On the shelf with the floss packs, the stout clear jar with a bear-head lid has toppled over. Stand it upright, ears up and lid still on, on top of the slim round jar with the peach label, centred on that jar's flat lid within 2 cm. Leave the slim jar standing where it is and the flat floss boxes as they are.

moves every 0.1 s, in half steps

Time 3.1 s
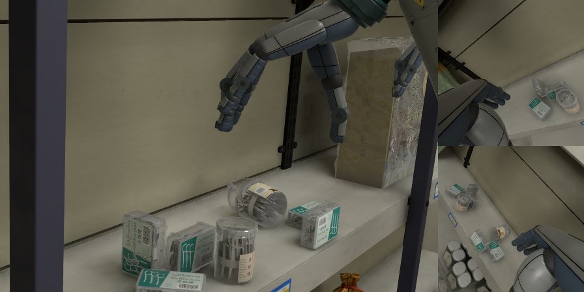C514 R585534497500600499403500524093t515490622i521603619m504605623r487605619l472601598e642558527 L520534424500600500597500476093t515510622i521397619m504395623r487394619l472398598e578561393

Lt500499500i500501500m500501500r500501500l500501500
L500504507500504500500t500495500i500504501m500505500r500505500l500503502
L498510519499512502500
L496518529498520503500t500495500m500505500r500505500
L494522538498526503500t500497500m500503500r500503500l500502501
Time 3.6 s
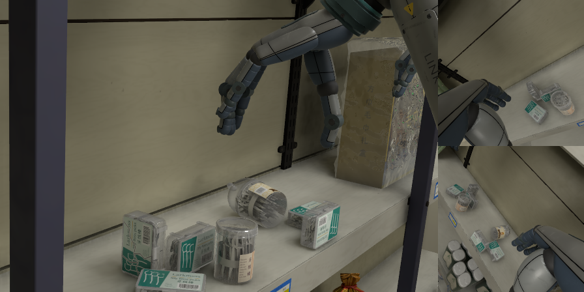C514 R585534497500600499403500524093t515490622i521603619m504605623r487605619l472601598e642557527 L520537428498600498594501466089t515504622i521400620m504400623r488400620l472401600e576562391

L496526545499530504500
L500526550499532504500i500497499
L502526551499534504500t500488501i500502501m500503500
L502526551498534503500t500499500i500501501m500501500
L503528550498534503500t500501500
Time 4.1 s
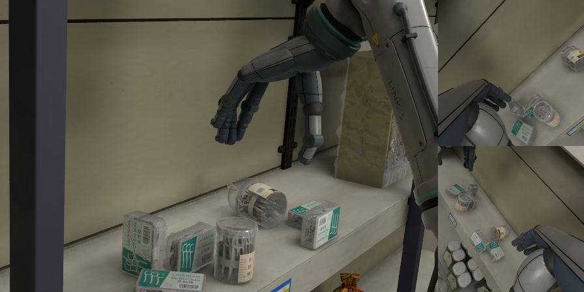C514 R585534497500600499403500524093t515490622i521603619m504605623r487605619l472601598e642558527 L520544442494600497579503438081t515498623i521401620m504403623r488401620l472403601e569568387

L504526551498534503500t500504500i500499500
L506526549498534503500t500503499i500502500m500499500
L507526548498534503500
L508524546498534503500
L510524547499534502500t500501500
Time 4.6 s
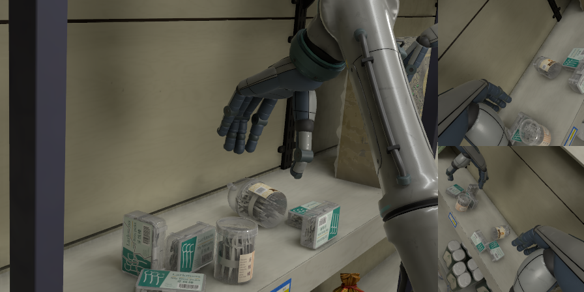C514 R585534497500600499403500524093t515490622i521603619m504605623r487605619l472601598e642558527 L521551455489599497555503416085t515502622i521403621m504402623r488401620l472403601e562572388

L510522547499534502500
L511522546498534503500
L510522543499534502500
L512522541499534502500
L512522541499534502500
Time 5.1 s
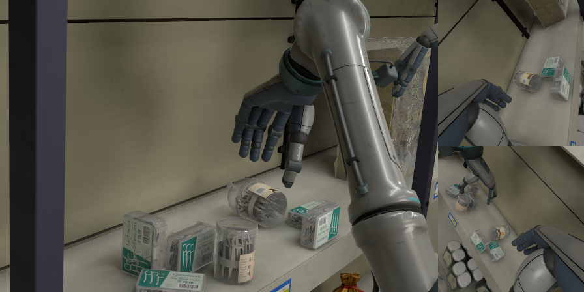C514 R585534497500600499403500524093t515490622i521603619m504605623r487605619l472601598e642558527 L524557467487599499524502403085t515503622i521403621m504402623r488401620l472403601e556575393

L513520540499532502500
L513520540499534502500
L513518540499534502500
L514518538497534500500
L514516535498534499500
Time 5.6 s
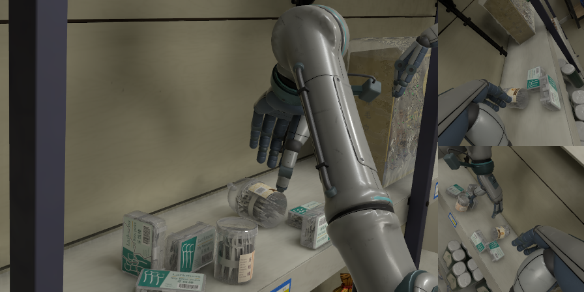C514 R585534497500600499403500524093t515490622i521603619m504605623r487605619l472601598e642557527 L528562478486599502492500400085t515503622i521403621m504402623r488401620l472403601e552577399

L512516534500534500500
L512516531499534502500
L512516531499534502500
L513514530500534500500
L513512530500534500500
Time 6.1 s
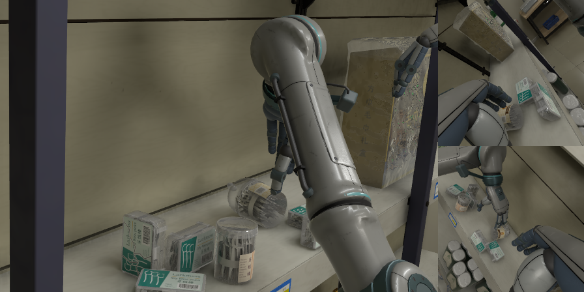C514 R585534497500600499403500524093t515490622i521603619m504605623r487605619l472601598e642557527 L531566487487599506460500408085t515503622i521403621m504402623r488401620l472403601e550579408

L511510528500532500500
L510510527500532500500
L508510526500534500500
L506510525500534500500
L505508524500532500500
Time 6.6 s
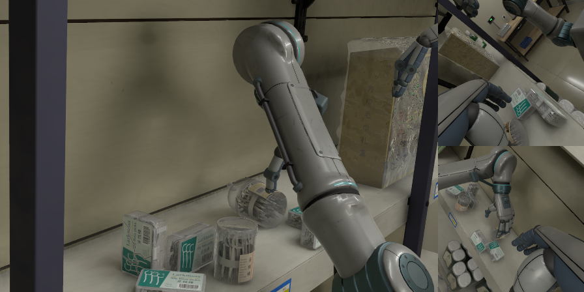C514 R585534497500600499403500524093t515490622i521603619m504605623r487605619l472601598e642557527 L534569494489599510433500426085t515503622i521403621m504402623r488401620l472403601e551578419

L504506518500526500500
L502504514500520500500
L501502508502514501500
hold
hold
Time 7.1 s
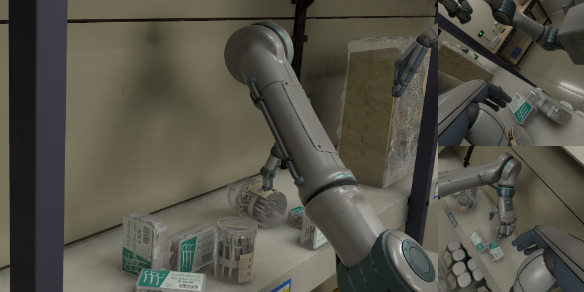C514 R585534497500600499403500524093t515490622i521603619m504605623r487605619l472601598e642557527 L534570497490599512424500436085t515503622i521403621m504402623r488401620l472403601e554577426

hold
hold
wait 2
L493512510
L484526521498502499500
L477536528
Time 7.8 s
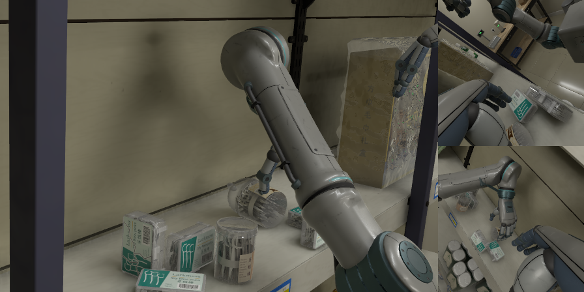C514 R585534497500600499403500524093t515490622i521603619m504605623r487605619l472601598e642558527 L533572499490599511423500436085t515503622i521403621m504402623r488401620l472403601e554579428

L474540531
L476540529
L479534524
L481528518
L485520514
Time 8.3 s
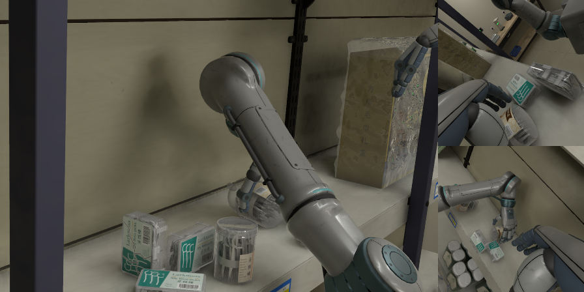C514 R585534497500600499403500524093t515490622i521603619m504605623r487605619l472601598e642557527 L526582506491599511423500436085t515503622i521403621m504402623r488401620l472403601e552583434

L492512507
hold
hold
hold
L502498501
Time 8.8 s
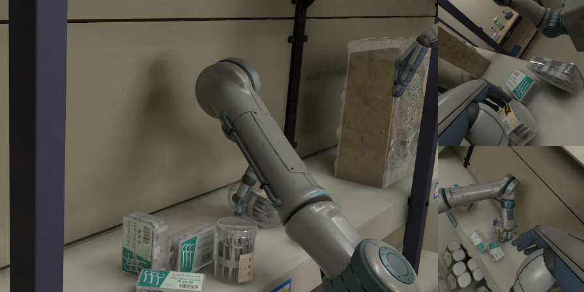C514 R585534497500600499403500524093t515490622i521603619m504605623r487605619l472601598e642558527 L525584507491599511423500436085t515503622i521403621m504402623r488401620l472403601e552584434

hold
hold
hold
Lt500488500i500518502m500512500r500511500l500506503
hold
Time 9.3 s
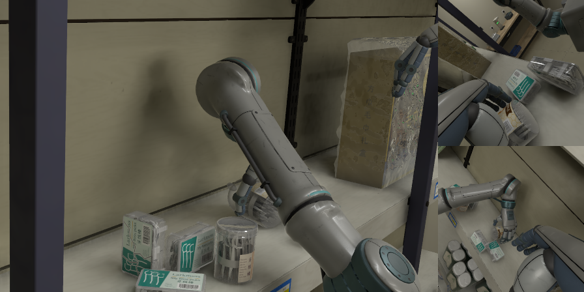C514 R585534497500600499403500524093t515490622i521603619m504605623r487605619l472601598e642558527 L525583507491599511423500436082t515501622i521406621m504404623r488403620l472404601e552584435

Lt500489500i500515502m500512500r500511500l500507503
Lt500491500m500510500r500511500l500509503
Lt500498500m500505500r500504500l500510503
Lt500506500i500501500m500505500r500504500
Lt500498500i500504500m500500499r500499500l501507502
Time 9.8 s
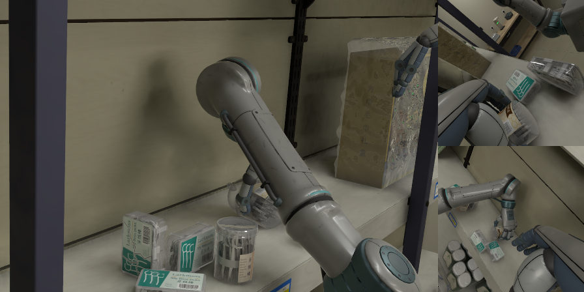C514 R585534497500600499403500524093t515490622i521603619m504605623r487605619l472601598e642557527 L526583507491599511423500436059t515492622i521419623m504418623r488416620l472416606e552584435

Lt500489499i500507499m500502499r500500499
Lt501480498i499512499m500505499r500502500
Lr500502500l500503501
L497496498500500503500t501482497i499516499m500509499r500503500l500505501
L494486495501498506500
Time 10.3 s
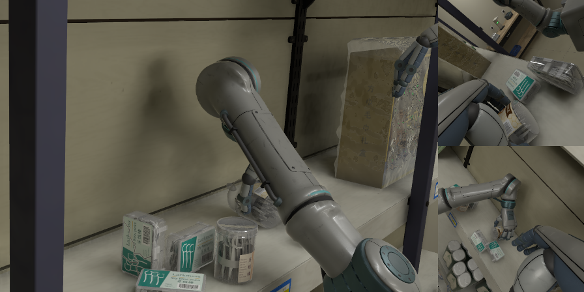C514 R585534497500600499403500524093t515490622i521603619m504605623r487605619l472601598e642558527 L525583507490599511423499436056t516490623i521420623m504419623r487416620l473423607e552583435

L492478491501494508500t500483497
L492478487504490515500t499482497r500503500
L493478480504486521500
L492476471506484525500
L491476468508482526500
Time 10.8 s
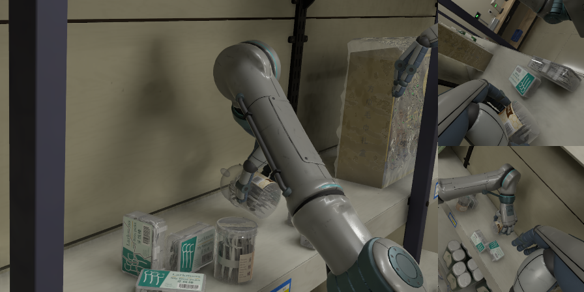C514 R585534497500600499403500524093t515490622i521603619m504605623r487605619l472601598e642558527 L522577503473596512431490428055t516491623i521421623m504420623r487417619l473426608e551580425

L494476468510482527500
L497478470508484529500
L496480469507484528500t498481496m500507499
L495482466507484528500
L494482465507484528500
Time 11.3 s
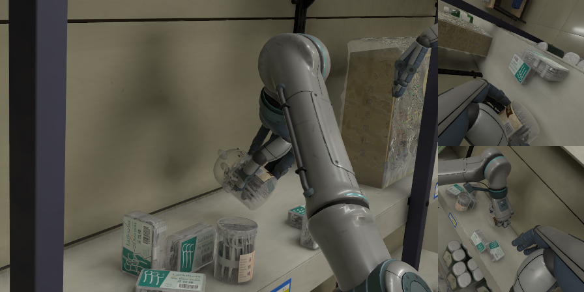C514 R585534497500600499403500524093t515490622i521603619m504605623r487605619l472601598e642558527 L520571494447584513448479417055t516490623i521421623m504420623r487417619l473426608e550579408

L494484465507484528500
L494484465508484529500
L496486465508484529500
L496488465508484526500
L495488464507484528500
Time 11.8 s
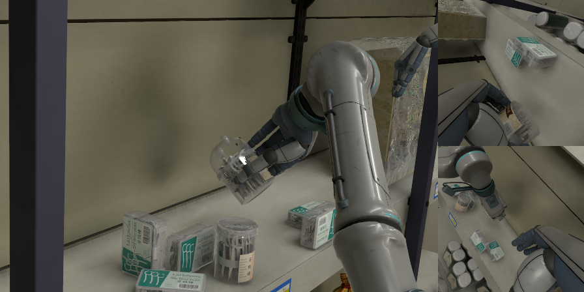C514 R585534497500600499403500524093t515490622i521603619m504605623r487605619l472601598e642558527 L518566484425566509467475409055t516490623i521421623m504420623r487417619l473426608e551581393

L495488464508484529500t497482496i500515498r501503500
L495488464508484529500
L495488464508486529500
L495492464510486527500
L493492462510484527500
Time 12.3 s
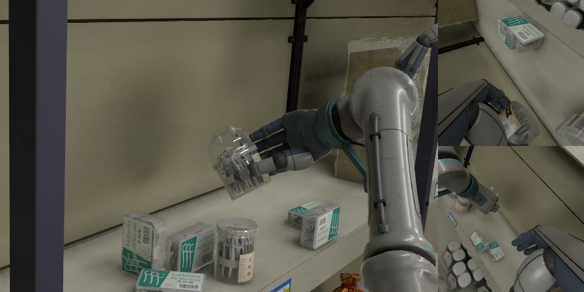C514 R585534497500600499403500524093t515490622i521603619m504605623r487605619l472601598e642558527 L515562474410543501488477404055t515490623i521421623m504420623r488417620l473426608e553584381

L493492462508484529500
L495494464508486529500
L495496464510486527500t498483497i500514499m501507499r500503500l499500500
L494496465510486527500
L494498465511486528500
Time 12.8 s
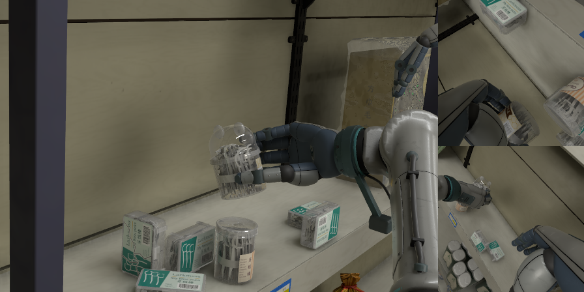C514 R585534497500600499403500524093t515490622i521603619m504605623r487605619l472601598e642558527 L514560464402520492505484401055t515490623i521421623m504420623r488417620l472425608e556589371

L495502466511486528500
L496506469511486526500
L496506475509486524500
L499510482507490520500
L501514488506492515500
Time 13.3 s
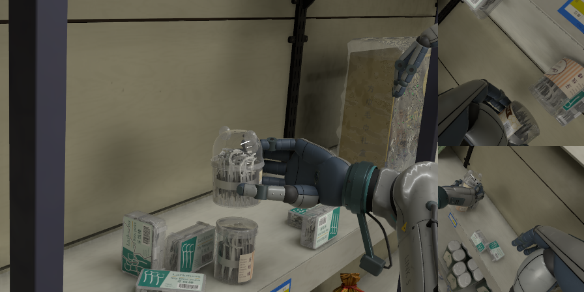C514 R585534497500600499403500524093t515490622i521603619m504605623r487605619l472601598e642558527 L513560455402495480520498402055t515490623i521421623m504420623r488416620l472425608e558596363

L500512493504496508500t499482496r500503500l501501500
L500506497500498503500
hold
hold
L501508506501500498500
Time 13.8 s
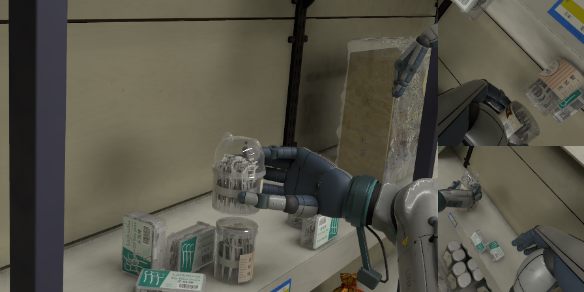C514 R585534497500600499403500524093t515490622i521603619m504605623r487605619l472601598e642558527 L513562454403492477523500403055t515490623i521420623m504420623r487416620l473425608e558597362

L503516510504500498500
L503520510504500498500
L502520507504500498500
L501520506
L500518503
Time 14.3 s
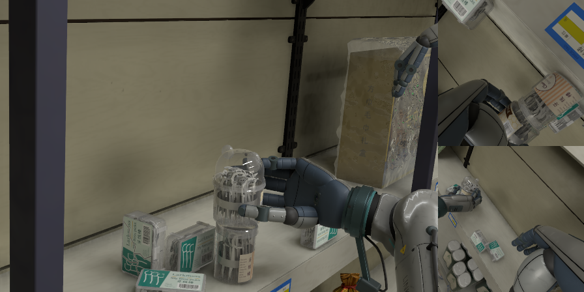C514 R585534497500600499403500524093t515490622i521603619m504605623r487605619l472601598e642558527 L513567456403494477523503403055t515490623i521420623m504420623r487416620l473425608e557597363

L500514500
L498510499
hold
L497508500t502482496i500515498m500508498r500503500
hold
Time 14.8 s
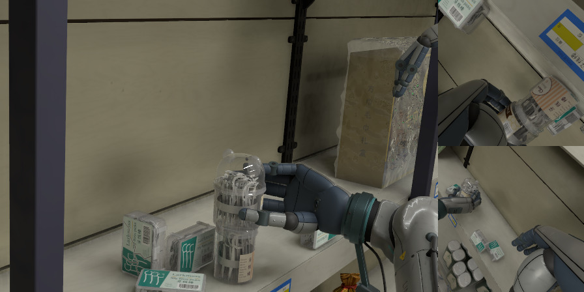C514 R585534497500600499403500524093t515490622i521603619m504605623r487605619l472601598e642557527 L513568456403493477523503403055t512490623i521421623m504419623r487415620l472424607e557598362

L498506499
Lt503486498i500511499m500506499r500502500l500502500
Lt501495500i500504500m500502500r500501500l500501500
Lt500501500i500499500m500499500r500499500l500499500
Lt500503500i500497500m500497500r500497500l501498500
Lt500505499i500495500m500495500r500495500l501496499
Lt502515499i500483498m501483500r500484500l500481494
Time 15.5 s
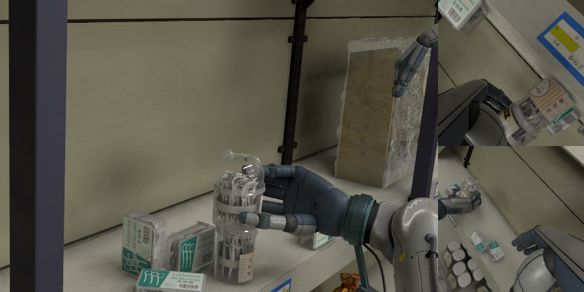C514 R585534497500600499403500524093t515490622i521603619m504605623r487605619l472601598e642558527 L513569456403494477523503403064t512495623i521416623m503415623r487411620l473421607e557598362

Lt503514499i500482497m501483500r501487500l499479493
Lt503509500i500487498
Lt502502500m500495500l500493497
hold
L502500501t500499500
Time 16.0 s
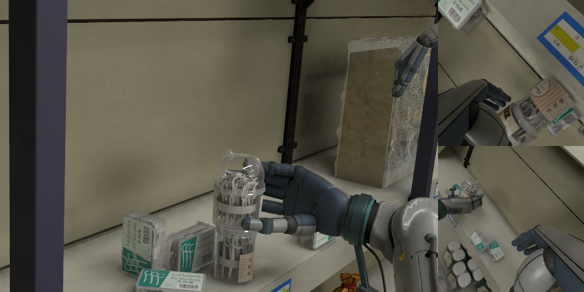C514 R585534497500600499403500524093t515490622i521603619m504605623r487605619l472601598e642557527 L513569456403494477523503403091t515506622i521401620m504399623r488400620l472401600e557598362

L515496504
L530490507
L546484512
L558482516
L570478520
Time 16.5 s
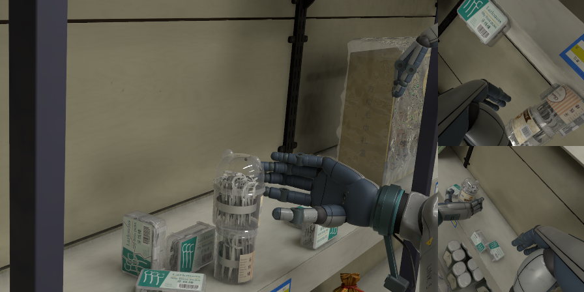C514 R585534497500600499403500524093t515490622i521603619m504605623r487605619l472601598e642557527 L524566459403494477523503403090t515505622i521401620m504399623r488400620l472401600e558593365

L576474522
L574476521
L566480519
L552484517
L539486512
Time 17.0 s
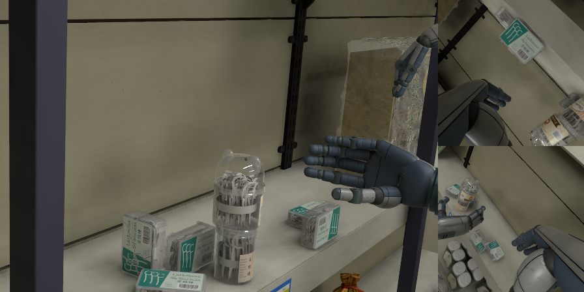C514 R585534497500600499403500524093t515490622i521603619m504605623r487605619l472601598e642557527 L542560464403494477523503403090t515505622i521401620m504399623r488400620l472401600e562580373

L522492507
hold
hold
hold
hold
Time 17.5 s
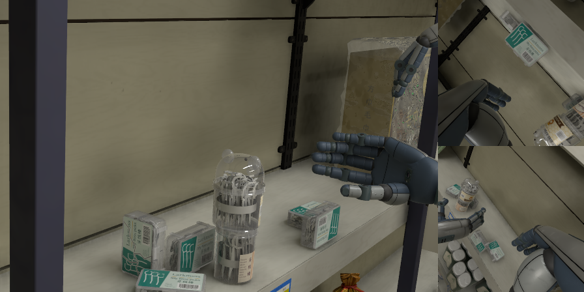C514 R585534497500600499403500524093t515490622i521603619m504605623r487605619l472601598e642557527 L544559465403494477523503403090t515505622i521401620m504399623r488400620l472401600e564578375

hold
hold
hold
hold
hold
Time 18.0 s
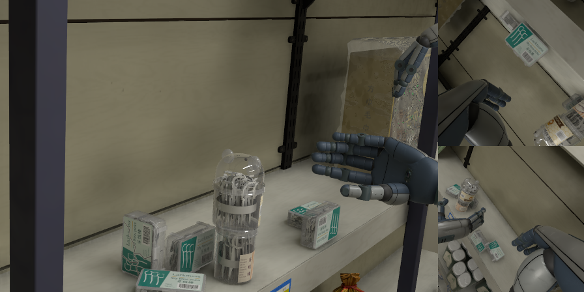C514 R585534497500600499403500524093t515490622i521603619m504605623r487605619l472601598e642558527 L544560465403494477523503403090t515505622i521401620m504399623r488400620l472401600e564578374

hold
hold
hold
hold
hold
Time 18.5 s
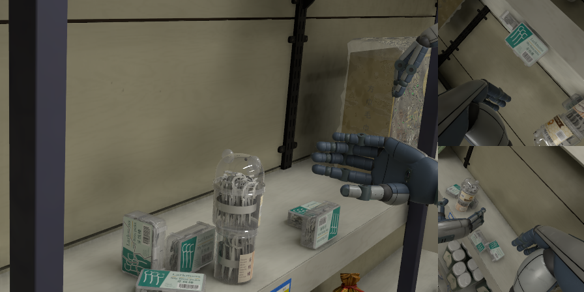C514 R585534497500600499403500524093t515490622i521603619m504605623r487605619l472601598e642558527 L544560465403494477523503403090t515505622i521401620m504399623r488400620l472401600e564578374

done
